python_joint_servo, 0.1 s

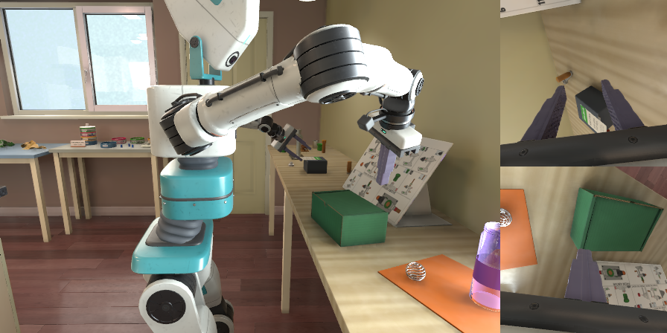R joints 117 43 -112 94 -60 63 34, 524 -130 211, 14 40 -91, -20 91 37, 0. L joints 107 104 -116 115 42 -41 -49, 490 569 147, 77 26 -58, -60 0 -80, 58. Torso joints 384. Base. Camera 135 -845 420, 6 97 -23, 100 -6 0
right.servo_j([2.036, 0.746, -1.950, 1.635, -1.043, 1.106, 0.589])
right.gripper.move(0.000)
left.servo_j([1.875, 1.820, -2.021, 2.013, 0.735, -0.716, -0.858])
left.gripper.move(0.058)
torso.move(0.384)
base.move(0.000, 0.000, 0.000)

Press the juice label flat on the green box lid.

right.servo_j([2.037, 0.745, -1.950, 1.635, -1.043, 1.106, 0.590])
left.servo_j([1.824, 1.839, -1.977, 1.838, 0.942, -0.562, -1.111])
